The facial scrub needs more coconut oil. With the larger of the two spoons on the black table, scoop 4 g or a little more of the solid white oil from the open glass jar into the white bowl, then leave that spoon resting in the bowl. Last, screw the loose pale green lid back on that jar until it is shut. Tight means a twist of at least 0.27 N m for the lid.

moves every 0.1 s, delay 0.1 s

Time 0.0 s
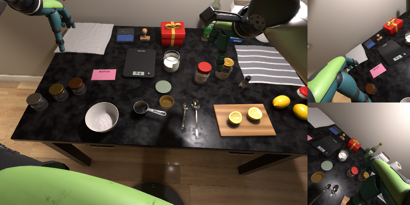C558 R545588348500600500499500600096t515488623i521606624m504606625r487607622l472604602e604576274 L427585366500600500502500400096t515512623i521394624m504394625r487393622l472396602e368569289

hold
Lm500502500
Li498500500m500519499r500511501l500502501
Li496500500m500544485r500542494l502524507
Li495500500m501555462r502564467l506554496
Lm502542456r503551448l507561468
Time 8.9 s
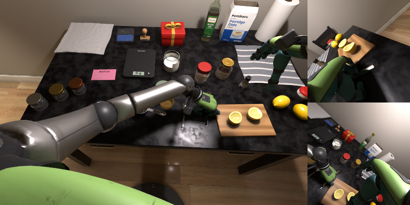C558 R576588331500600500499500600096t515488623i521606624m504606625r487607622l472604602e624577247 L558672339510599498402511518015t517474606i517431607m506457574r490460566l479461560e456616309

L496499502502507507500
L496498503503509508500
L497498502503509509500
L497498502503509509500
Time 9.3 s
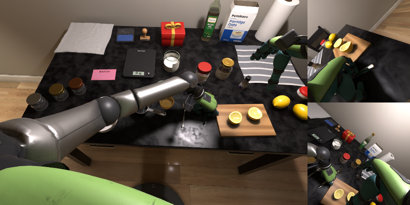C558 R576588330500600500499500600096t515488623i521606624m504606625r487607622l472604602e625577247 L556672340499600502405498530016t517475607i517431607m506457574r490460566l479461560e460612313

L496499503503510509500
L497499503503510509500
L498498502503509509500
L497499502504509509500
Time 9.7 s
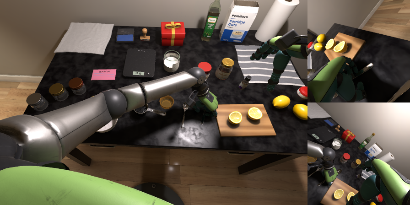C558 R576588331500600500499500600096t515488623i521606624m504606625r487607622l472604602e624577247 L554671341486599508411484543016t517475607i517431607m506457574r490460566l479461560e466607316

L497498502503508508500
L498499502502505505500
hold
L500500500
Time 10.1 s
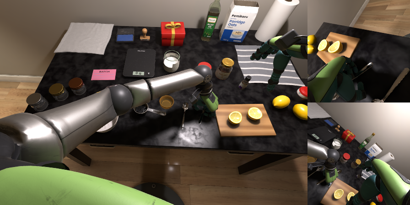C558 R576588331500600500499500600096t515488623i521606624m504606625r487607622l472604602e624577247 L553671342479597512416475549016t517475607i517431607m506457574r490460566l479461560e470605317

hold
Lt500497499i500502500
Lt500495499i500505500
L500501500t500495500
Li500505500
L500501500i500505500
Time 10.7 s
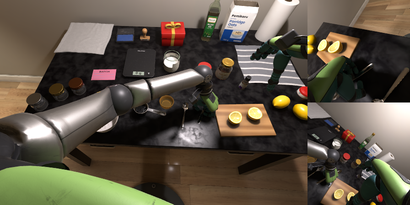C558 R576588330500600500499500600096t515488623i521606624m504606625r487607622l472604602e624577247 L553671342479597512416475549010t517471606i518435607m506457574r490460566l479461560e470605317

L499501500t500499500
Lt500498499i500505500
Lt500497499i500505500
L500501500t500496500i500505500
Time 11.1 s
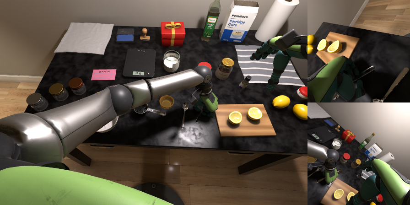C558 R576588330500600500499500600096t515488623i521606624m504606625r487607622l472604602e624577247 L553671342479597512416475549005t517468606i518440608m506457574r490460566l479461560e469605316

Li500505500
Lt500497500i500505500
Lt500497500i500505500
Lt501499499i501502499r500500499l500500499
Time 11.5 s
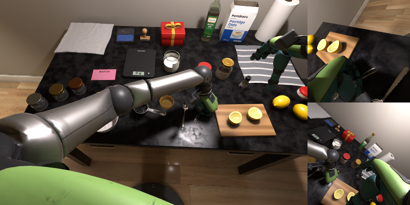C558 R576588330500600500499500600096t515488623i521606624m504606625r487607622l472604602e624577247 L553672342479597512416476549000t517466607i519445609m506457574r490460566l479461560e469605316

Lt501495496i501505496m500500498r500500497l500500498
Lt502491494i502508494m500500497l501500497
Lt501490494m500500497r500500497
Lt501488494i501508497m500500497r500500497l501499497
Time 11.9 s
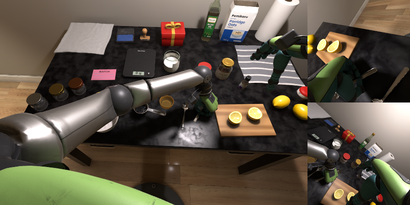C558 R576588330500600500499500600096t515488623i521606624m504606625r487607622l472604602e624577247 L553672342479597512416475549000t518465606i520449605m506457571r490460564l479461558e469605316

Li500505499m500500497r500500497
Lm500500497r500500497l500500498
Lt501490495i501507497m500500497r500500497l500500498
Lm500500497l500500498
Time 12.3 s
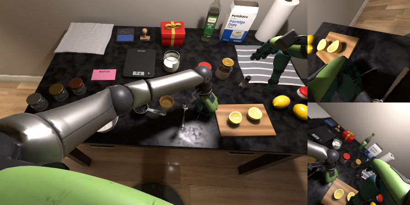C558 R576588330500600500499500600096t515488623i521606624m504606625r487607622l472604602e624577247 L553672342479597512416475549000t518463606i519449607m506457568r490460560l479460555e469605316

L500499500t501491495m500500497r500499497l500499498
L500496500t501493496i499506497m500500497l500499498
L500493501i497505497m500499498
L501489502t501494497r500499499l500499499
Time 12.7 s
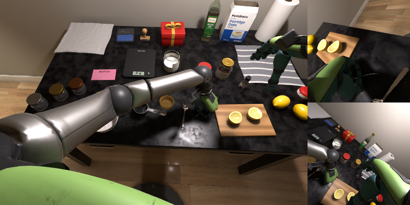C558 R576588330500600500499500600096t515488623i521606624m504606625r487607622l472604602e624577247 L553671342479597512416476549000t518462606i523450607m506457564r490459557l478459552e469605317

L501485502t501495497i498504498m500499499l500499499
L502480503i501503498m500499499r499499499
L503476505t501496498r499499499
L504474508r499498499
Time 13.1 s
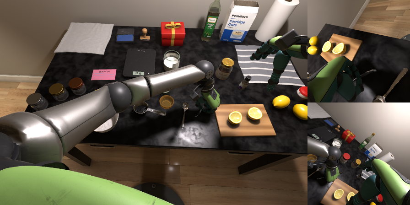C558 R576588330500600500499500600096t515488623i521606624m504606625r487607622l472604602e624577247 L553663343479597513416475549000t517462606i519449608m506455563r490458556l478458551e469602319

L506474510r500499500
L507476511m500500501
L507478511
L504486506
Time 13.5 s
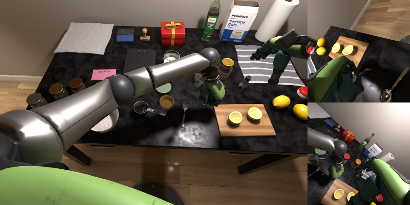C558 R576588330500600500499500600096t515488623i521606624m504606625r487607622l472604602e624577247 L556653348479597512416475549000t518462606i519448608m506455563r490457556l478458551e472596322

hold
L500500500r500500501l501501501
hold
Li500505497m500500501
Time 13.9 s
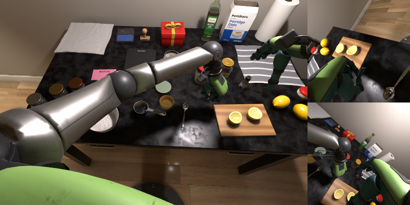C558 R576588330500600500499500600096t515488623i521606624m504606625r487607622l472604602e624577247 L557650349479597512416475549000t518462606i519448608m506455564r490457557l478459551e473596322

Lt502492496i502508495
L500498500t502488494i502511493
L499485501500501500500t502488493m500500499r500500499
L499470502500502500500i503512492l500499499
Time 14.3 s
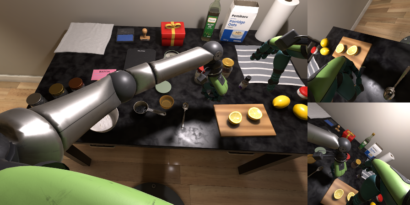C558 R576588330500600500499500600096t515488623i521606624m504606625r487607622l472604602e624577247 L557649349479597512417475549000t518462606i519448608m506455564r490457557l479459552e472595323

L499463503500503501500
L499463502500503501500e500482510
L498465503501503501500
L497466504501504502500
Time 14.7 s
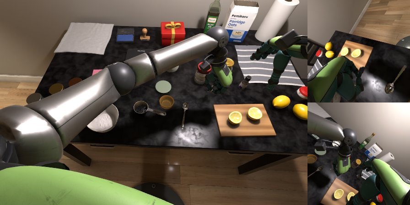C558 R576588330500600500499500600096t515488623i521606624m504606625r487607622l472604602e624577247 L556634350478597514419474552000t518462606i519448608m506455563r490457556l478458551e472588327

L494472508501507504500
L492477512501511505500
L489482515502515506500
L488485516503517507500
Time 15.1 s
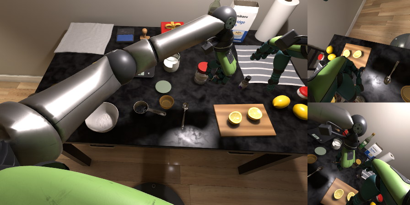C558 R576588330500600500499500600096t515488623i521606624m504606625r487607622l472604602e624577247 L553622354475595519428469562000t518462606i519448608m506455563r490457556l478458551e475580330

L487486517503517507500
L487486518503517507500
L486486518504517507500
L487486517504517507500
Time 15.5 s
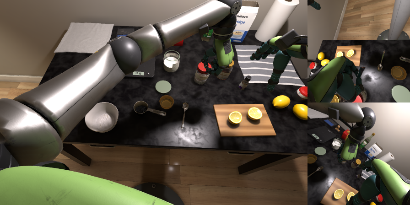C558 R576588330500600500499500600096t515488623i521606624m504606625r487607622l472604602e624577247 L547616362471591530450459576000t518462606i519448608m506455563r490457556l478458551e479571331

L486487517503517507500
L486488517503517508500
L486489518503517508500
L486490518503517507500
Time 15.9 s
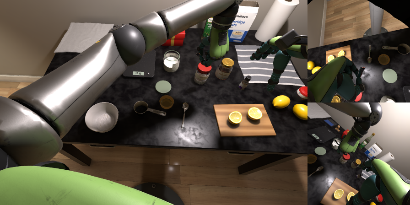C558 R576588330500600500499500600096t515488623i521606624m504606625r487607622l472604602e624577247 L541610371471586542476450584000t518462606i519448608m506455563r490457556l478458551e481564331

L485491519504517507500
L485493519504517507500
L485494520503517507500
L484496519503517507500
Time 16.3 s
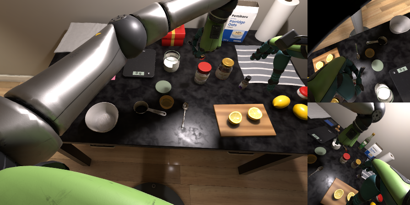C558 R576588331500600500499500600096t515488623i521606624m504606625r487607622l472604602e624577247 L534606379474580554504445583000t518462606i519448608m506455563r490457556l478458551e481560332

L484498520504517507500
L484499520504517507500
L483500521503517507500
L483502521503517507500
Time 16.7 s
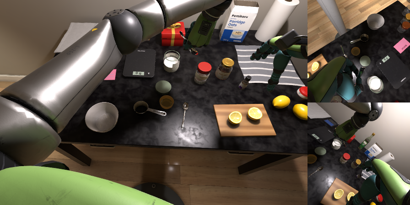C558 R576588330500600500499500600096t515488623i521606624m504606625r487607622l472604602e624577247 L528605388481575563531443576000t518462606i519448608m506455563r490457556l478458551e477559334

L482504522504517508500e487496505
L483505521504517508500
L482505522503517507500
L482506523503517506500
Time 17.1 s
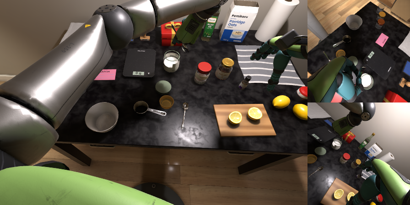C558 R576588330500600500499500600096t515488623i521606624m504606625r487607622l472604602e624577247 L520607398490570571555445562000t518462606i519448608m506455563r490457556l478458551e471559336

L481507523503517507500
L482507522503517507500
L482506522504517507500
L483506521504516507500
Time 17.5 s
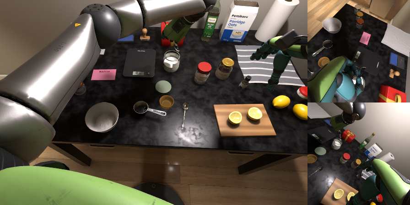C558 R576588330500600500499500600096t515488623i521606624m504606625r487607622l472604602e624577247 L513610409502566575575449543000t518462606i519448608m506455563r490457556l478458551e463559338

L489504513502510504500
Lt502489494i503513491r500499499
L500499500500500500500
L500500500
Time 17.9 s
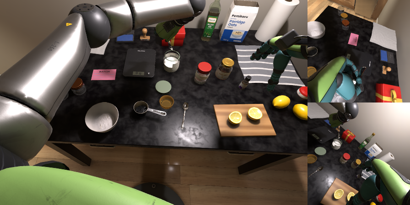C558 R576588330500600500499500600096t515488623i521606624m504606625r487607622l472604602e624577247 L509611413508565576582452532000t518462606i519448608m506455563r490457556l478458551e459560339

L500502501500500501500
L502512503499500504500
L504524504499500507500
L505530503499500507500
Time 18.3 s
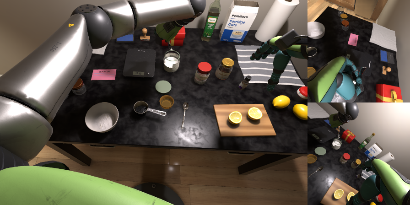C558 R576588331500600500499500600096t515488623i521606624m504606625r487607622l472604602e625577247 L510615414505566575584456533000t518462606i519448608m506455563r490457556l478458551e465562337

L504529502499500506500
L504530501499500505500
L504529500500500504500
L503524500
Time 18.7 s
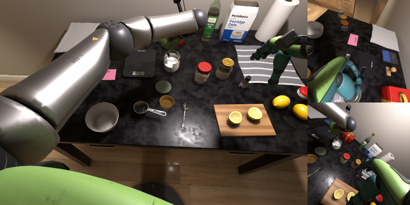C558 R576588330500600500499500600096t515488623i521606624m504606625r487607622l472604602e624577247 L512628415499567574587464533000t518462606i519448608m506455563r490457556l478458551e477570332

L501519500500500499500
L500516500501500496500
L499515500501500494500
L499513500501500491500
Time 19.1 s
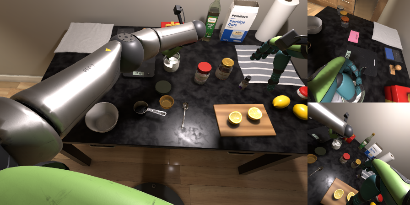C558 R576588331500600500499500600096t515488623i521606624m504606625r487607622l472604602e624577247 L512636415501566575586462533000t518462606i519448608m506455563r490457556l478458551e477573331

L498513499502500489500
L497512500503500487500
L497510500503500485500e466501509
L496503500503500483500
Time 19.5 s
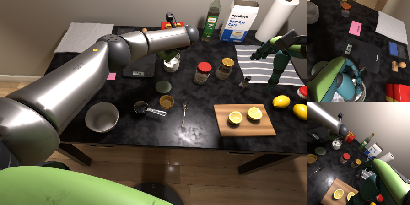C558 R576588330500600500499500600096t515488623i521606624m504606625r487607622l472604602e624577247 L512641415512562577578446531000t518462606i519448608m506455563r490457556l478458551e465575334

L493497500503500482500
L489495499503500482500
L487494498503500482500
L486494498503500482500
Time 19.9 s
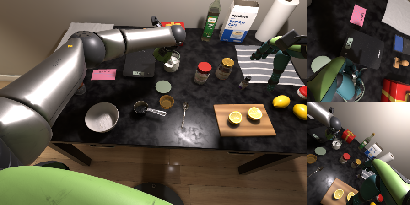C558 R576588330500600500499500600096t515488623i521606624m504606625r487607622l472604602e624577247 L509640414527554580561426529000t518462606i519448608m506455563r490457556l478458551e445575337

L486496498504501482500
L487498498504501482500
L487499498503500482500
L488497499503500482500
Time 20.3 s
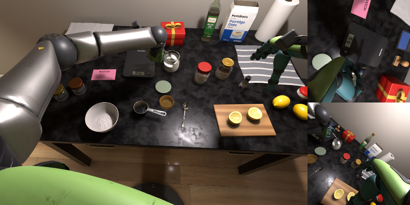C558 R576588330500600500499500600096t515488623i521606624m504606625r487607622l472604602e625577247 L504639413540541582539411525000t518462606i519449608m506455563r490457556l478458551e427577334

L488494498504500482500
L488486498504500483500
L488480498503501484500
L493485499502501490500
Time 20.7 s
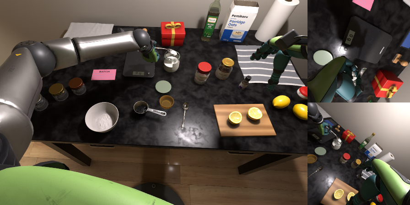C558 R576588330500600500499500600096t515488623i521606624m504606625r487607622l472604602e625577247 L499634413549525584515403520000t518462606i519449608m506455563r490457556l478458551e413578330

hold
hold
hold
hold
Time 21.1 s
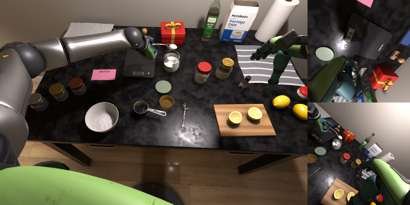C558 R576588330500600500499500600096t515488623i521606624m504606625r487607622l472604602e624577247 L498631412551521584509402519000t518462606i519449608m506455563r490457556l478458551e412577329

hold
Lt502489495i503513490
hold
hold
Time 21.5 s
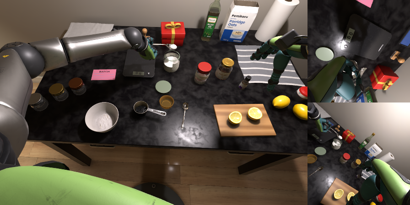C558 R576588330500600500499500600096t515488623i521606624m504606625r487607622l472604602e624577247 L498631412551521584509402519000t518462606i519449608m506455563r490457556l478458551e412577329

hold
hold
hold
hold
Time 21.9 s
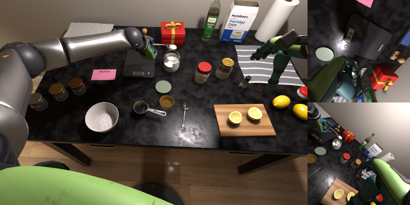C558 R576588330500600500499500600096t515488623i521606624m504606625r487607622l472604602e624577247 L498631412551521584509402519000t518462606i519449608m506455563r490457556l478458551e412577329

hold
hold
hold
hold
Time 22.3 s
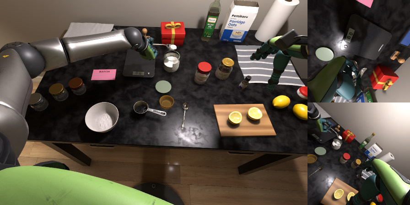C558 R576588330500600500499500600096t515488623i521606624m504606625r487607622l472604602e624577247 L498631412551521584509402519000t518462606i519449608m506455563r490457556l478458551e412577329

hold
hold
hold
hold
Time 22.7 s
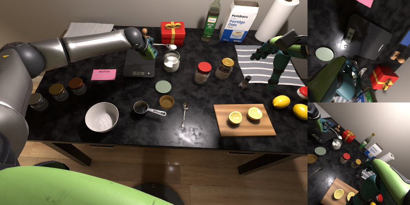C558 R576588330500600500499500600096t515488623i521606624m504606625r487607622l472604602e624577247 L498631412551521584509402519000t518462606i519449608m506455563r490457556l478458551e412577329

hold
hold
L484497485500500499500
L469494469501501498500
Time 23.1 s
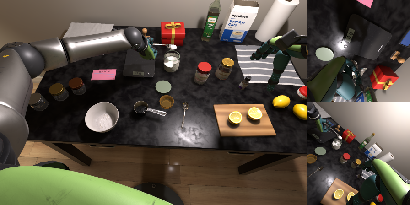C558 R576588330500600500499500600096t515488623i521606624m504606625r487607622l472604602e624577247 L497631412551521584509402519000t518462606i519449608m506455563r490457556l478458551e408577328

L462493462501501498500
L464493463501502498500
L463494463500503499500
L462495463500503500500
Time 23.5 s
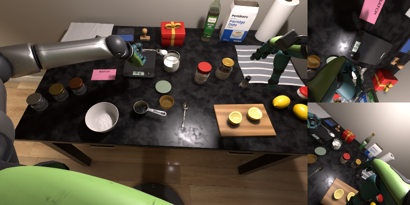C558 R576588330500600500499500600096t515488623i521606624m504606625r487607622l472604602e624577247 L481628396553519583507402518000t518462606i519449608m506455563r490457556l478458551e388572316

L463497463500504500500
L463499463500504500500
L462500463500504501500
L463500463500504501500
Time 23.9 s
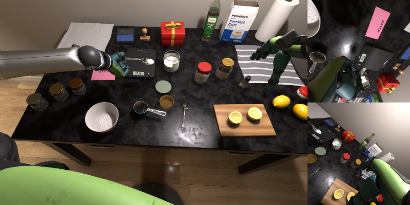C558 R576588330500600500499500600096t515488623i521606624m504606625r487607622l472604602e625577247 L465627380557519580508402518000t518462606i519449608m506455563r490457556l478458551e374563302

L463501463500504501500
L463503464500504502500
L463505464500504502500
L463505463500504502500
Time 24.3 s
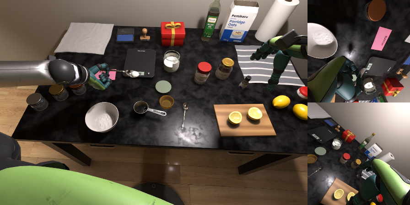C558 R576588330500600500499500600096t515488623i521606624m504606625r487607622l472604602e624577247 L449628363561521577512402518000t518462606i519449608m506455563r490457556l478458551e364550286

L464506464500503503500
L463508464500503503500e492475468
L463509464500504503500
L463509464501504504500
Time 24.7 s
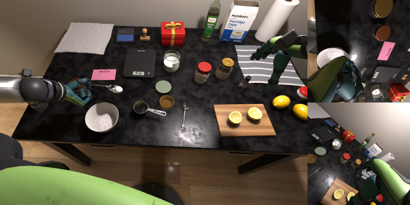C558 R576588330500600500499500600096t515488623i521606624m504606625r487607622l472604602e624577247 L433631347564523574516403517000t518462606i519449608m506455563r490457556l478458551e360538272

L464510464500504505500
L466510466500503504500
L479507478500502503500
L493503492
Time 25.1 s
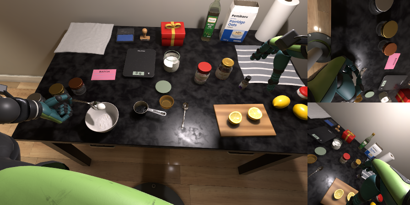C558 R576588331500600500499500600096t515488623i521606624m504606625r487607622l472604602e625577247 L418635332566527571523404515000t518462606i519449608m506455563r490457556l478458551e359533260

hold
hold
L504512500500500504500
L509524500500501508500
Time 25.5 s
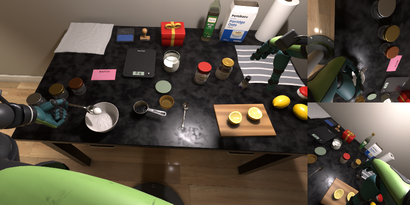C558 R576588331500600500499500600096t515488623i521606624m504606625r487607622l472604602e624577247 L418636332565528570524404515000t518462606i519449608m506455563r490457556l478458551e359535261

L510526500500501508500
L508523499500500507500e500523514
L507519500500500506500
L506516500500500505500
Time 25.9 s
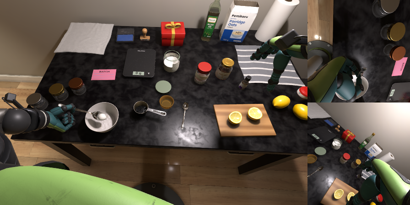C558 R576588331500600500499500600096t515488623i521606624m504606625r487607622l472604602e624577247 L421647331563535570535408514000t518462606i519449608m506455563r490457556l478458551e359545268

L505514499500500503500
L504511499500500502500t502492497i502510492
L502506499t501497499i501504498
L501502500t500501500i500499500
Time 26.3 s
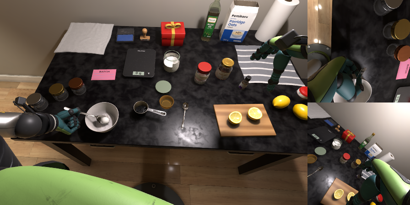C558 R576588330500600500499500600096t515488623i521606624m504606625r487607622l472604602e624577247 L423653331561537570539409514000t518462606i520449608m506455563r490457556l478458551e360548272

Lt500502500
Lt500502500i500498500
Lt500503500i499498500
Lt500506501i499492500m500500502r500501501l500501501
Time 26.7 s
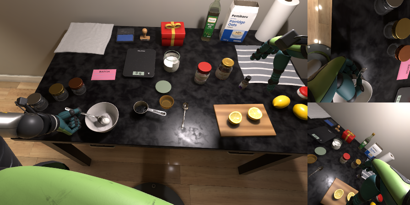C558 R576588330500600500499500600096t515488623i521606624m504606625r487607622l472604602e624577247 L423653331561537570539409514000t518464607i519447609m506455563r490457556l478458551e360548273

Lt499510501i498487499m500501505r500501502l500500503
Lt500509500i499488499m500500506r500502506l500501504
Lt500505499m500500506r500501504l501503504
Lt500501499m500500506r500502506l501502505
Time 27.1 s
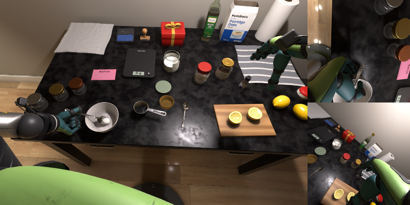C558 R576588330500600500499500600096t515488623i521606624m504606625r487607622l472604602e624577247 L423653331561537570539409514014t517474607i518434608m506456568r490459560l478459554e360548273

Lm500501505r500501505l500500503
Ll500500503
hold
Lr500500501
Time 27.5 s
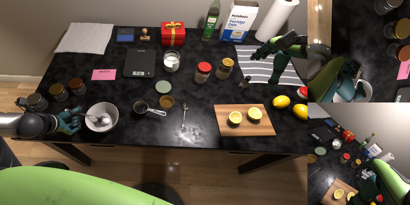C558 R576588330500600500499500600096t515488623i521606624m504606625r487607622l472604602e624577247 L423653331561538570539409514014t517474606i518432608m506457574r490460565l478461559e360548273

hold
hold
L496497488e499492495
L493492476e497485485
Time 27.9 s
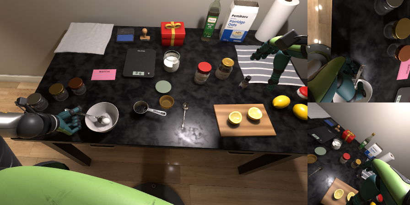C558 R576588330500600500499500600096t515488623i521606624m504606625r487607622l472604602e624577247 L423653331561537570539409514014t517474606i518432608m506457574r490460566l478461559e360547272

L492481473499497498500
L495470479498493496500t500503500i499497500
L499466485496490494500t499508501i498492500
L503467491496488493500t498513504i498487504
